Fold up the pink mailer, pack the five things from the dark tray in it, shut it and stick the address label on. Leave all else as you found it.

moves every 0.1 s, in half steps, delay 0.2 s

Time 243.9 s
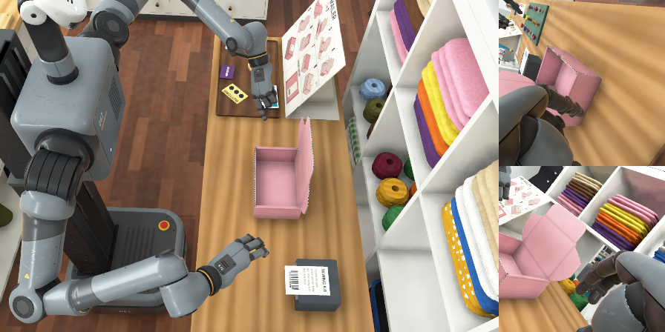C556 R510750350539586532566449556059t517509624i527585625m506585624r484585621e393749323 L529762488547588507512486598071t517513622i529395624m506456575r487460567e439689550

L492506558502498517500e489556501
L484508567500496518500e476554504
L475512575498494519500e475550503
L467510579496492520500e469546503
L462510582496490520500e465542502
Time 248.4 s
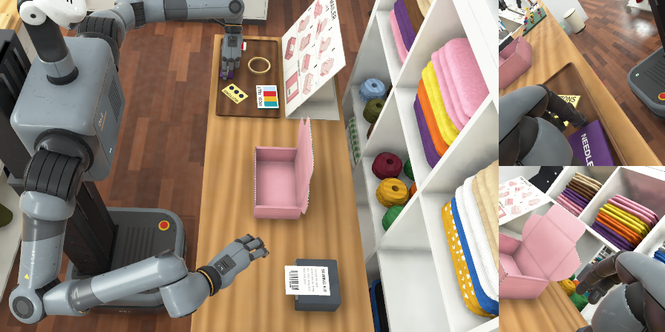C556 R510749350539586532566449556059t517509624i527585625m506585624r484585621e393749323 L494787548500600499498501600046t517496625i527412628m506456569r487459561e415728548

Lt500492500i500503500r500499499
Lt500491500i500504500r500499499
Lt500490500i500505500m500500499r500500499
Lt501489501i500506500m500500498r500500498
Lt501488501i500507500
L502500501t501487501i499508500
L500488503t501485500i499509500m500499499r500499499
L500468503
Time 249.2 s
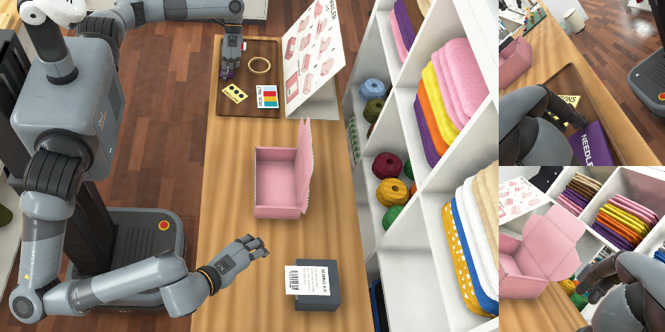C556 R510749350539586532566449556059t517509624i527585625m506585624r484585621e393749323 L494787548500600499498501600044t516495625i527414628m506456565r487458558e415728548

L500438500
L502416494
L518414478500496500500
L538426456500490500500t503485500i499508499m500500499r500500499e521478506
L566452432500486500500e538490500
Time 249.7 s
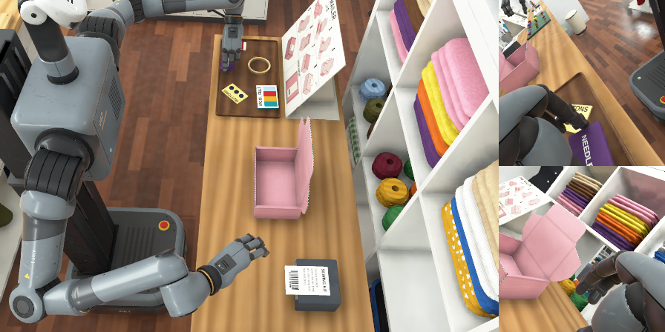C556 R510749350539586532566449556059t517509624i527585625m506585624r484585621e393749323 L494775548500600499498501600044t515495625i527415628m506455564r486457557e414724550

L583474413500482500500
L590482405498480499500i499513500
L589482403498480499500i499515499
L585484399498480499500
L580486392500480497500
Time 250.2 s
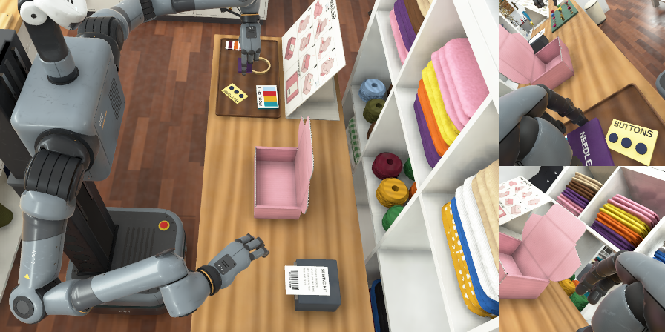C556 R510749350539586532566449556059t517509624i527585625m506585624r484585621e393749323 L512762529500600499484501599043t517493625i527412627m506455564r486457556e425723549

L562490383t503485499
L544492376
L526496369500502497500
L513500366500506497500t502484499i499516499
L507500364498506499500
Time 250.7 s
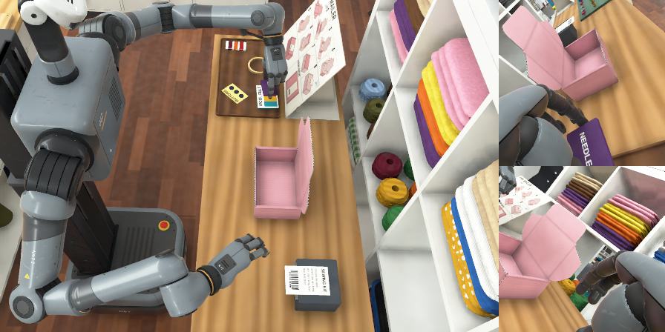C556 R510749350539586532566449556059t517509624i527585625m506585624r484585621e393749323 L531759499499600499472501596043t517493625i527413626m506455563r486457556e443727541

L506500369498506499500
L508500367500506497500t502482499i499517499
L506500366501506498500
L508500367500506500500
L507506374498506499500
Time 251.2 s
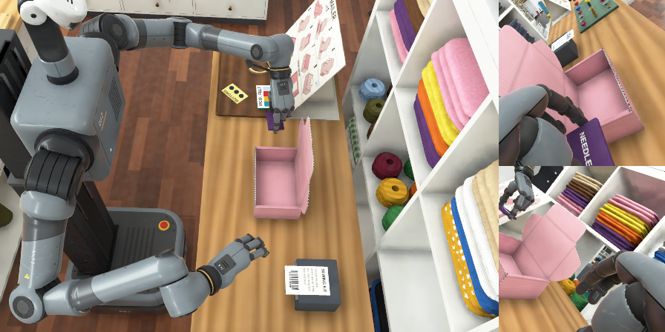C556 R510749350539586532566449556059t517509624i527585625m506585624r484585621e393749323 L533759463500600499478501597043t517493624i527413626m506455563r486457556e456732529

L506534407
L506564445498502499500
L506582477
L505586497
L502576504
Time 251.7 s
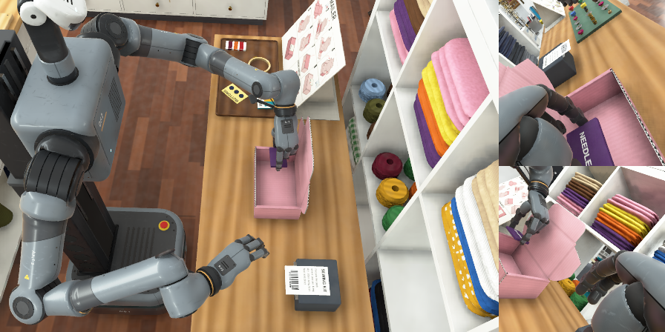C556 R510750350539586532566449556059t517509624i527585625m506585624r484585621e393749323 L535766434500600499482501598043t517493624i527413626m506455563r486457556e466735513

L502556501
L500544500
L500536500t502487499i499513499
L500520500t501495500i500505500
Lt500501500i500499500
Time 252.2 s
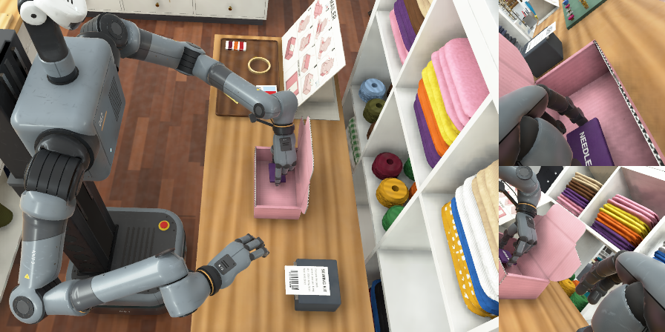C556 R510749350539586532566449556059t517509624i527585625m506585624r484585621e393749323 L536784433500600498482502598043t517493624i527413626m506455563r486457556e463740510

L499500502t500501500
L499500502t500502500i500498500
Lt500502501i500498501
Lt500508501i501494501m500500502r500501502
Lt500514498i501488498m500501505r500501505
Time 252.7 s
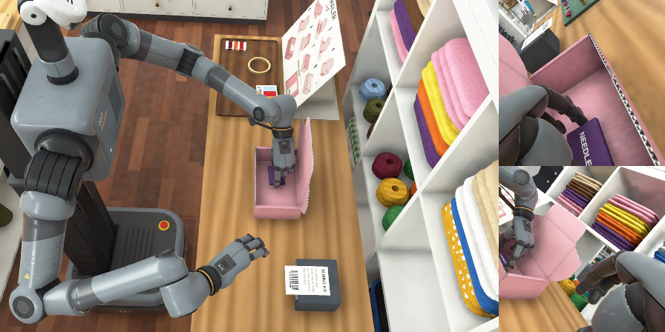C556 R510749350539586532566449556059t517509624i527585625m506585624r484585621e393749323 L536786433500600498482502598046t517495624i527411626m506455563r486457556e463741510

Lt500512498i501490498m500502507r500503506
Lt501508498i501493498m500501507r500502506
Lt500505499i500497499m500500506r500501505
hold
Li500497499r500500502
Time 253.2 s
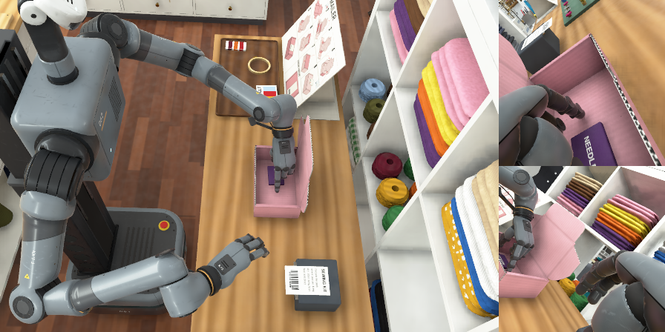C556 R510749350539586532566449556059t517509624i527585625m506585624r484585621e393749323 L536786433500600498482502598066t517510623i529397624m506457571r487460563e463741510

Lm500500501
hold
hold
hold
hold
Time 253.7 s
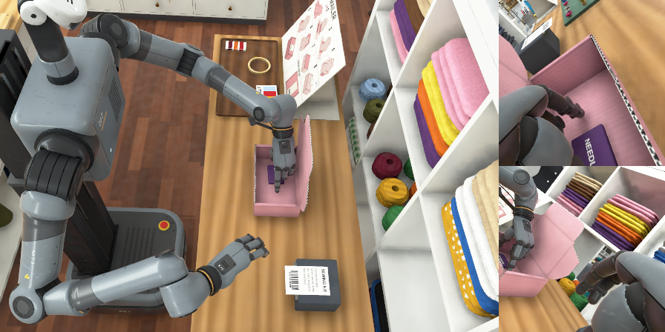C556 R510749350539586532566449556059t517509624i527585625m506585624r484585621e393749323 L536786433500600498482502598069t517512622i529397624m506456575r487460566e463741510

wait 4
L500472500
L497442500
L485418503
L471408510
L470416537
L470434568
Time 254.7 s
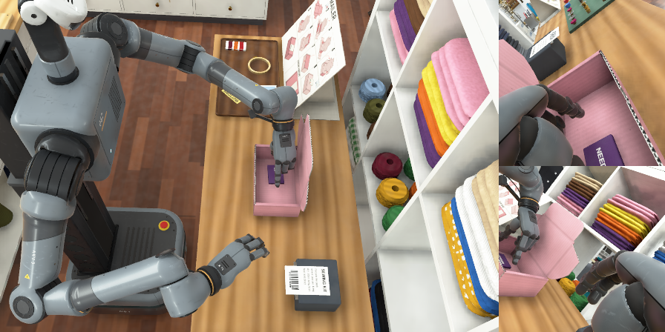C556 R510750350539586532566449556059t517509624i527585625m506585624r484585621e393749323 L534776434500600498482502598069t517512622i529396624m506456575r487460566e464739512

L478464600
L487486624
L489496630
L486498631500498503500t500499500i500499500
L482502630500484503500
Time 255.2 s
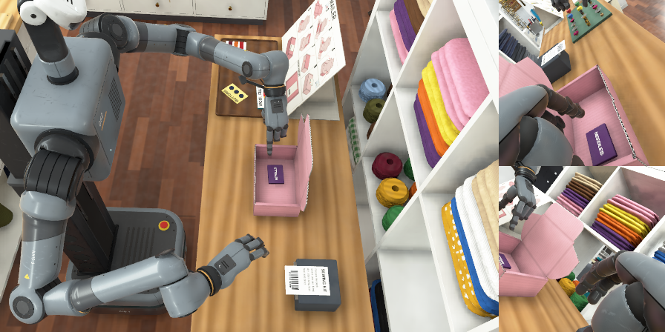C556 R510749350539586532566449556059t517509624i527585625m506585624r484585621e393749323 L528761455501600498482502598069t517512622i529396624m506456575r487460566e455734528

L479506630502468501500i500501500
L475508629500458500500
L473508628500454500500t500498501
L471510628502452501500
L470510625502452501500i500501501
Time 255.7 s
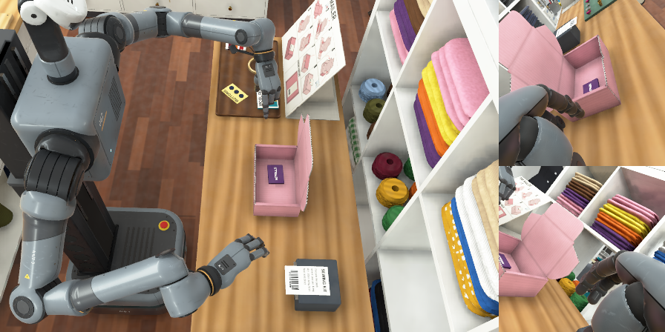C556 R510749350539586532566449556059t517509624i527585625m506585624r484585621e393749323 L523761490501600498462502592068t517511622i529397624m506456575r487460566e435730543

L473510625499452502500
L473508625500452500500t500499501i500502501
L471510628502452501500
L470510625502452501500i500502500
L470510625500452500500t500495501i500505501
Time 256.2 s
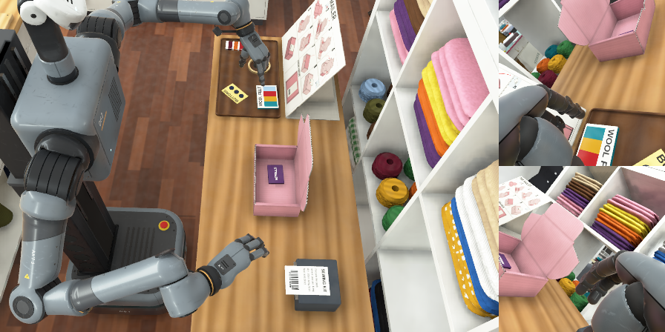C556 R510749350539586532566449556059t517509624i527585625m506585624r484585621e393749323 L515764525501600498425502566066t517509623i529398625m506456575r487460566e411727549

L470510625500452500500t500499501i500501500
L472510627502450501500t500497501i500503501e468494498
L473510625502450501500t500492502i500509502m500500497r500499498
L472512624502450501500t500501500i500500499m500499500r500500501
L472522617502454501500t500497500i500504500m500500499r500499500
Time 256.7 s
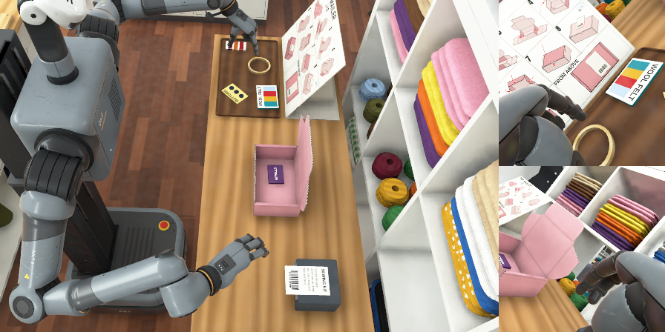C556 R510749350539586532566449556059t517509624i527585625m506585624r484585621e393749323 L507766560501600499403502525060t517506624i528402626m506456575r487460566e398726549

L484546577500470500500t500504498i501494498m500500502r500500501
L495566535500488500500t500497500i500502500m500500501
L501550508503496500500t499503499i500496499
hold
hold
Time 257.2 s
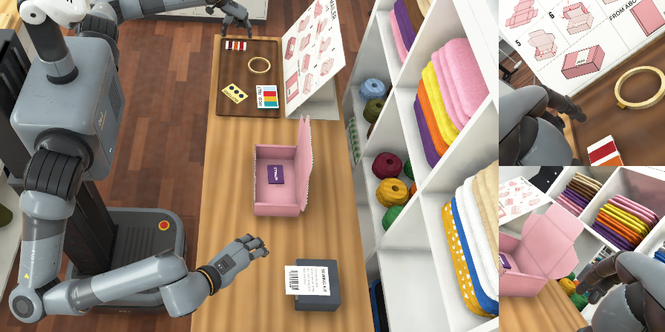C556 R510749350539586532566449556059t517509624i527585625m506585624r484585621e393749323 L501776585501600499400501492056t517503624i528404626m506456575r487460566e397729547

Lt500502500
hold
hold
hold
L501502498
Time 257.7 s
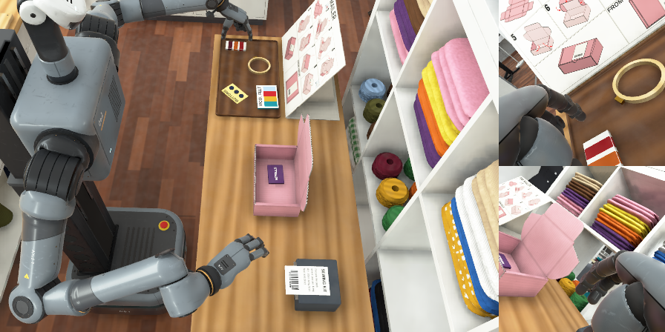C556 R510749350539586532566449556059t517509624i527585625m506585624r484585621e393749323 L501778585501600500400501492060t516506624i528402625m506456575r487460566e396730547

hold
L500500500
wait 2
L493514499
L487528500
L489534501
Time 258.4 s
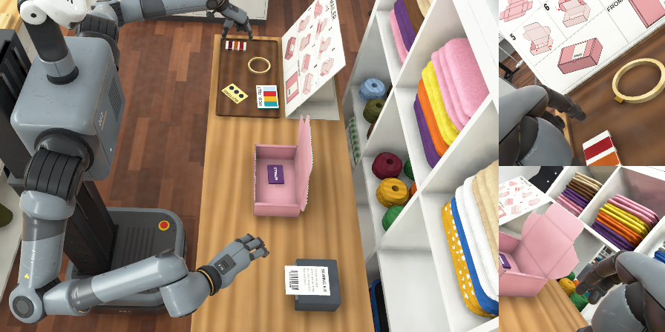C556 R510749350539586532566449556059t517509624i527585625m506585624r484585621e393749323 L501778584501600500400501492060t516506624i528402625m506456575r487460566e397730547

L494530501
L497524500
L500520500
L500514500
hold
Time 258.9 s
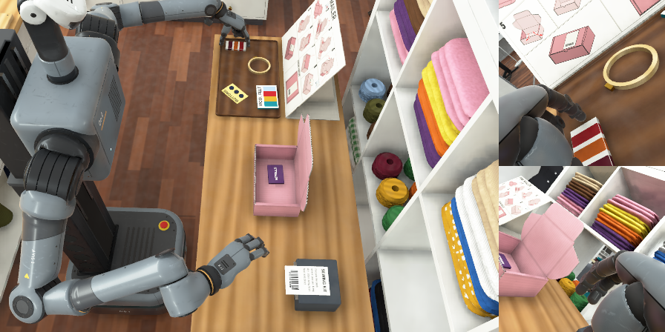C556 R510749350539586532566449556059t517509624i527585625m506585624r484585621e393749323 L499786585501600500400501492061t517506624i528402625m506456575r487460566e395732545

Lt501494500i500505500
hold
Li500505500
Lt501492501i500505500
L500508500t501491501i500505500
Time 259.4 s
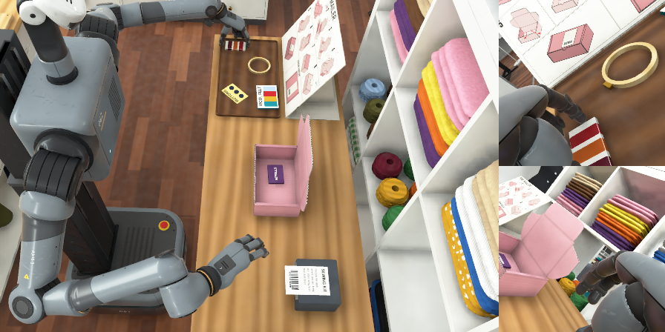C556 R510750350539586532566449556059t517509624i527585625m506585624r484585621e393749323 L499786585500600500400501492059t516506623i528406625m506456575r487460566e396732545

Li500505500
Li500505500
Lt501497501i500505500
Li499505500
Lt501488502i500506500m500500499
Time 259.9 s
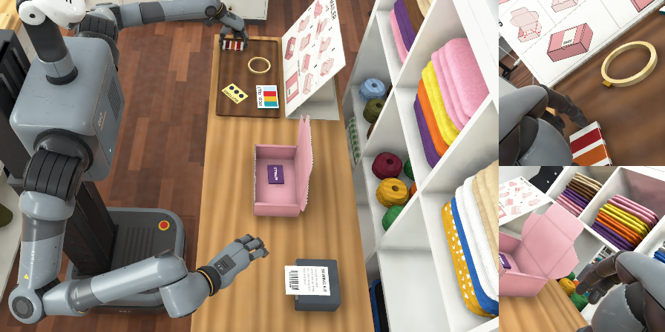C556 R509749350539586532565449556059t517509624i527585625m506585624r484585621e393749323 L499786585500600500400500492053t516504623i527413625m506456575r487460566e396732545

Li500504500m500500498r500500498
Lt501486501m500500497r500500497
Lt501487501i500504500
Lm500500498
hold
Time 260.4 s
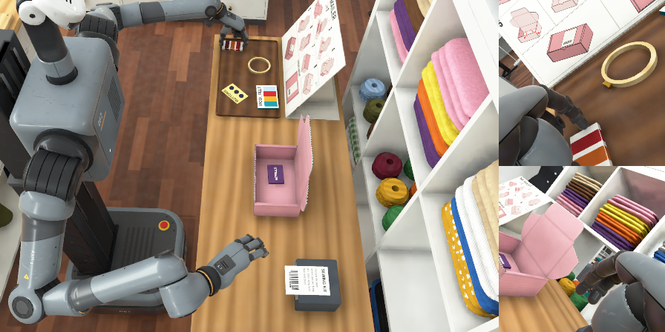C556 R509749350539586532565449556059t517509624i527585625m506585624r484585621e393749323 L499786584500600500400500492052t516504623i527416625m506456573r487460565e396732545

L503500500r500500499
L504486501
L504460501i500506500
L503430500t500492500i499507499m500500499
L500430500t500492500i499508499r500499499
L497462500t500500499i500503500m500500504r500500504
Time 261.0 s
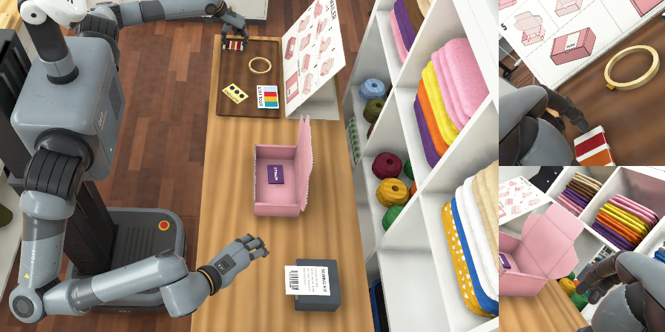C556 R510749350539586532566449556059t517509624i527585625m506585624r484585621e393749323 L500782585501600500400501492039t517493624i527420625m506456571r487460563e396731546

Lt500498500i500503501
Lt500497500i500503501m500500504
Lt500495500i500504500
Lt500495500i500506500
Lt500495500i500506500
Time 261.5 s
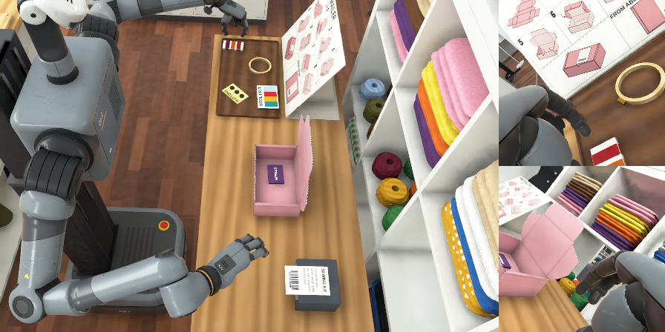C556 R510749350539586532566449556059t517509624i527585625m506585624r484585621e393749323 L500773585501600500400501492029t517487624i526428625m506456574r487460566e395728547

Lt500495500i500505500
Lt500495500i500506500
Lt500495500i500506500
Lt500495500i500506500
Lt500495500i500506500
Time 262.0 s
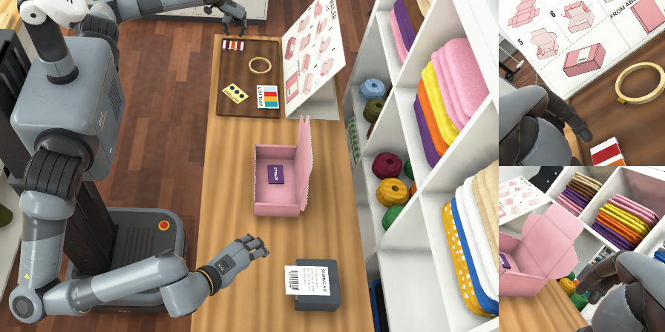C556 R510749350539586532566449556059t517509624i527585625m506585624r484585621e393749323 L500773585501600500400501492017t517480624i525436625m506456575r487460566e395728547

Lt500495500i500506500
Lt500495500i500506500
Lt500494500i500506500
Lt500494500
Lt500494500
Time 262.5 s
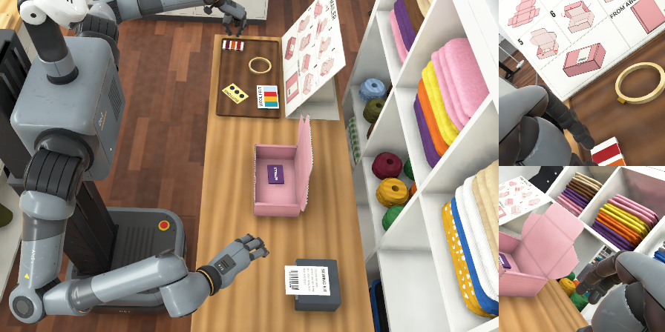C556 R510749350539586532566449556059t517509624i527585625m506585624r484585621e393749323 L499773585501600500400501492005t517472624i524445626m506456575r487460566e395728547

L498502499500522500500t500499500i501491500
L498506499500554500500t500498500
L498506499500576500500t500501500i501492500
L500508497498582499500t500503500i501494500
L500506497497582500500t500504500
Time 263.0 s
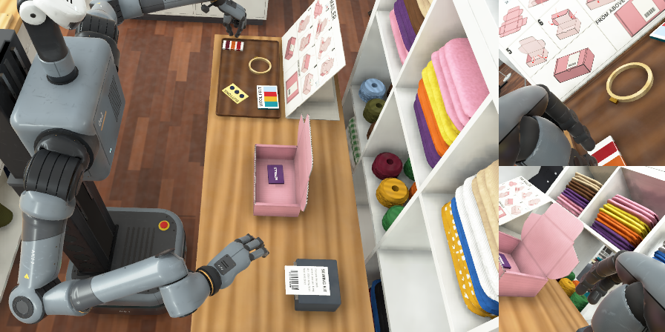C556 R510749350539586532566449556059t517509624i527585625m506585624r484585621e393749323 L499774585501600500401501510000t517466624i524443625m506456575r487460566e397727548

L498506496499582502500t500506500i501494500
L497506497500580500500t500504500i501497500
L497506497500582500500t500504500i501496500
L495506496500582500500t500503500i500497500
L495506496500580503500t500508500i501492500
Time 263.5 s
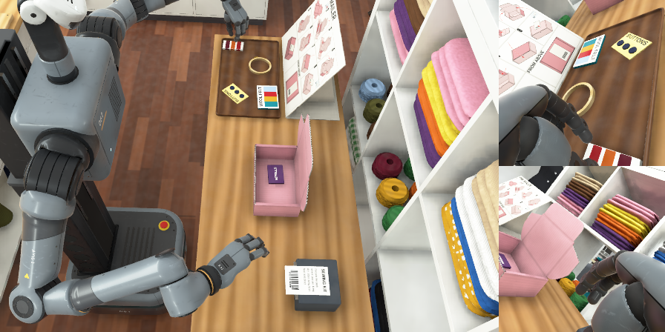C556 R510749350539586532566449556059t517509624i527585625m506585624r484585621e393749323 L499776584501600498436502577010t517472624i525435625m506456575r487460567e418723550

L497504495500560503500t500513500i501488500
L500500497500528503500t500516500i502485500
hold
hold
hold
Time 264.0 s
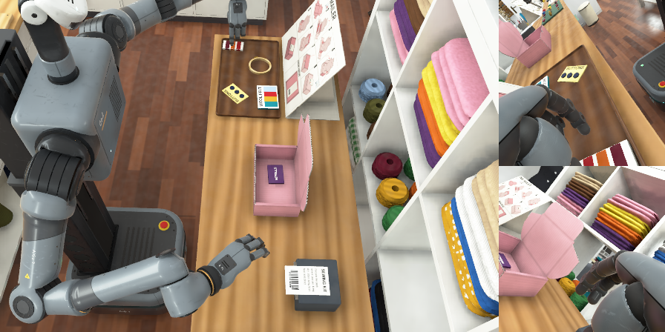C556 R510750350539586532566449556059t517509624i527585625m506585624r484585621e393749323 L498778582500600497489503599030t517485624i526422625m506456575r487460567e440718546

L502516507
L503528513
L504528508
L502522501
L500518497
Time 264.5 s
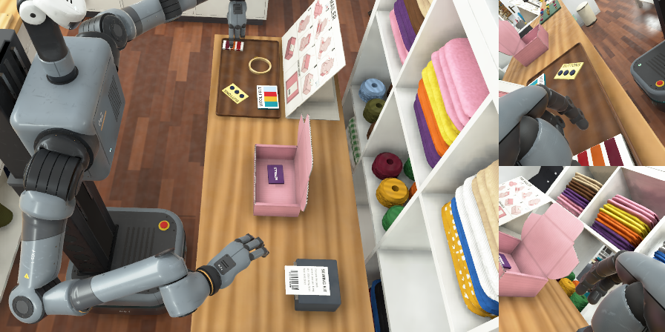C556 R510749350539586532566449556059t517509624i527585625m506585624r484585621e393749323 L498781584500600497489502599039t517491624i527416625m506456575r487460567e446717544

L499514492
L500510487
L499508486
L499504489
hold
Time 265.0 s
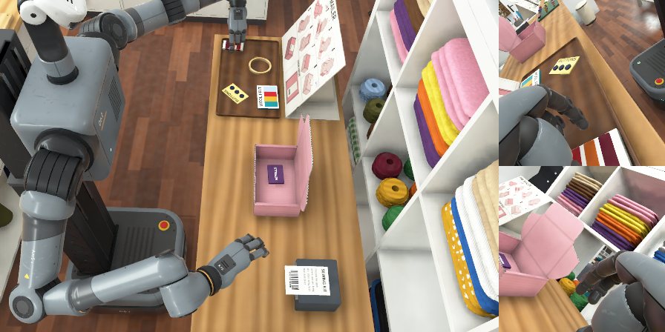C556 R510749350539586532566449556059t517509624i527585625m506585624r484585621e393749323 L498786582499600498489502599039t517491624i527416625m506456575r487460567e446719543

hold
Lt500496500i500503500
Lt500494500i500505500
hold
Li500505500
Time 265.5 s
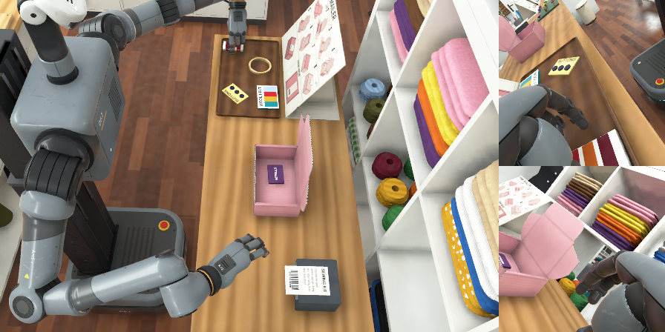C556 R510749350539586532566449556059t517509624i527585625m506585624r484585621e393749323 L498786581499600498489502599038t517491624i527417625m506456575r487460567e443721544

Lt500498500i500505500
Lt500498500i500505500
Lt500497500i500506500
Lt500496500i500505500
Lt500495500i500506500
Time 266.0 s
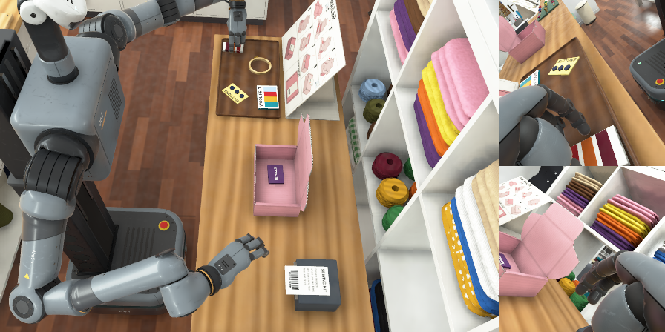C556 R510749350539586532566449556059t517509624i527585625m506585624r484585621e393749323 L498786581499600498489502599028t517485624i526425625m506456575r487460567e443721544

Lt500500499i500501500
Lt500494499i499507498m500500499r500500499
Lm500500497r500500498
Lt500493499i499507498r500500497
Lt501494499i500505499m500500497
